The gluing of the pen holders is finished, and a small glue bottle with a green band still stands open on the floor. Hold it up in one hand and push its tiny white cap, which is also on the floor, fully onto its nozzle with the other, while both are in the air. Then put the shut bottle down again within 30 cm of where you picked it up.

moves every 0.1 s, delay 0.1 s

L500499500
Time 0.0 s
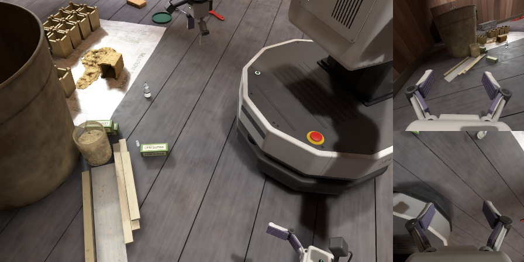C551 R500639470500600500460500592096e490516507 L532648296411507545545530584096e582566272

R497501501500501501500 L498499503
R492503503499502502491 L494498508
R482507505499503503500 L488497518
R472511508498505505482 L480495527
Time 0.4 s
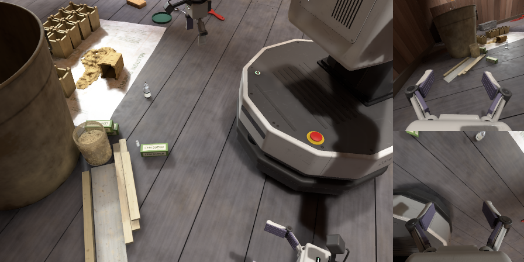C551 R498640471498600500461500592091e490517508 L530648298411507545545529584096e581565272

R462515510498507507500 L474495536
R455518512498508509491 L469494542
R450519513498509510500 L467494545
R449520514497509510491 L466493546
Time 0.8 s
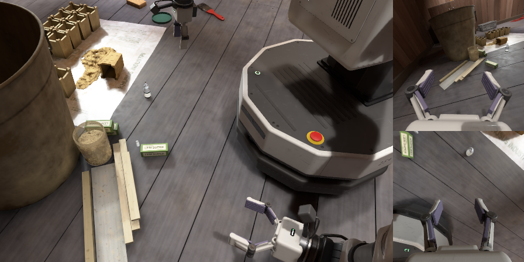C551 R483646475489599498470499595069e490523514 L520646312411507545545529584096e568564278

R449520514497509510500 L466493546
R449519514497509511493 L466493546
R452517512498509510500 L466493546
R457515511498508509500 L465493546
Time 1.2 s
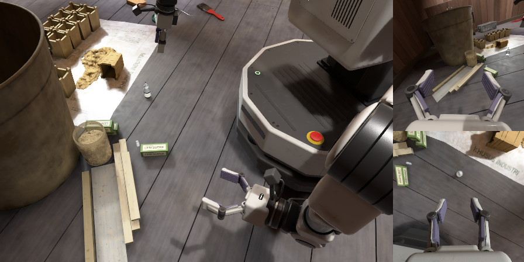C551 R466653479478598496481499598052e487529513 L508644328411507545545529584096e549562293

R467512509498506507500 L466493546
R477508506499504505500 L466493546
R487503503499502503500 L466493546500501500500
R495500501500501502497 L467495545500502499493
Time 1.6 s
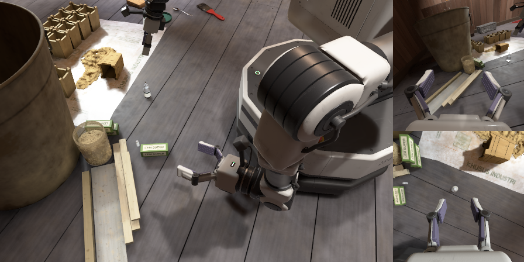C551 R451659483469595497490500599053e483534509 L493641348411507546546530584096e533560315

L471496541500504497500
L476499536501507495486
L482502527501510492500
L488505519501513489478
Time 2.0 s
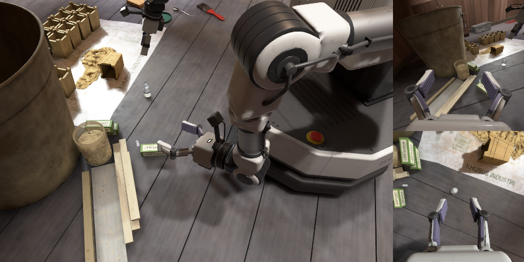C551 R450660484468595497490500600050e483534509 L482641364415511552553527581096e525556335

L493507513501515488500
L495508510500516488486
L496508510500517488500
L496507510500516487494
